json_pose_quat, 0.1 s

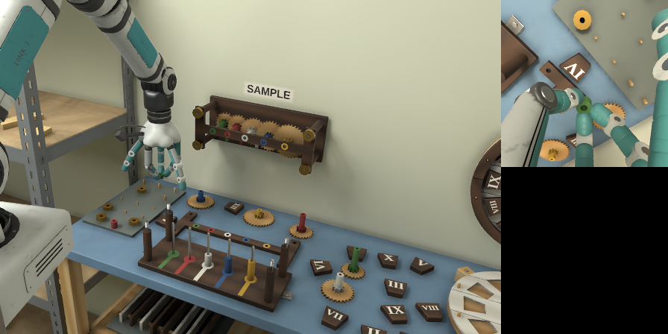R 609 -110 151, 1 0 -100, 94 -33 0, 12, tips 0 -15 146, 94 -30 143, 8 11 147, -8 10 146, -92 -30 144. Base. Camera -422 -462 688, 90 10 -43, 14 -99 6
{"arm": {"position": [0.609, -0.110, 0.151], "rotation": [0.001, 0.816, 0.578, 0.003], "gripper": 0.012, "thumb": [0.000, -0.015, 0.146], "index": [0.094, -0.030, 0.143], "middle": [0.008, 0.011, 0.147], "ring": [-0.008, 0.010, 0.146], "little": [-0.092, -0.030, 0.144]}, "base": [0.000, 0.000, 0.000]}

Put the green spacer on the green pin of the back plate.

{"arm": {"position": [0.561, -0.136, 0.151], "rotation": [-0.004, 0.838, 0.545, 0.001], "gripper": 0.000, "thumb": [0.000, -0.011, 0.144], "index": [0.092, -0.030, 0.143], "middle": [0.005, 0.007, 0.144], "ring": [-0.005, 0.007, 0.144], "little": [-0.093, -0.030, 0.144]}}
